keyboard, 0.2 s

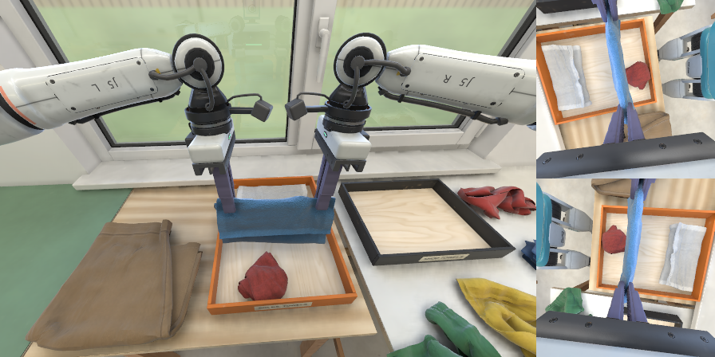R 114 310 279, -5 99 -11, -2 11 99, 7. L -81 311 272, 5 99 -11, 2 -11 -99, 8. Base. Head 0 41. Camera 529, 0 66 75, 100 0 0

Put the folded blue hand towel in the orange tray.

R> d6 f14 w5 q1 x3 L> d6 f14 w3 q1 x1
